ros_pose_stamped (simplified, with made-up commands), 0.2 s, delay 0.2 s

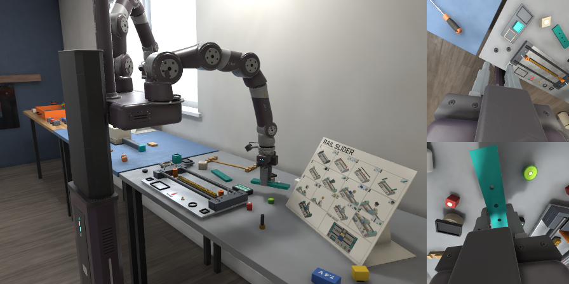R 480 -264 60, 1 0 -100, -93 -37 -1, 33. L 302 350 388, 0 0 -100, 35 -94 0, 32. Base. Camera -502 -1185 567, 59 77 -24, 79 -61 -1
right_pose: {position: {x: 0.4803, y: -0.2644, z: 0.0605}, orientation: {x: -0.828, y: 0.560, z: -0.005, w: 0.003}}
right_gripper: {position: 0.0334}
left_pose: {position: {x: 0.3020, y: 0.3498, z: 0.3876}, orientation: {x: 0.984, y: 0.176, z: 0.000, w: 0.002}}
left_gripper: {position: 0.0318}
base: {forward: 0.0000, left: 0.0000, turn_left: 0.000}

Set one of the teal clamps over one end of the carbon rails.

right_pose: {position: {x: 0.3860, y: -0.2656, z: 0.1037}, orientation: {x: -0.941, y: 0.339, z: -0.001, w: 0.000}}
right_gripper: {position: 0.0004}
left_pose: {position: {x: 0.3011, y: 0.3500, z: 0.3878}, orientation: {x: 0.984, y: 0.176, z: 0.000, w: 0.002}}
base: {forward: 0.0001, left: -0.0001, turn_left: 0.000}
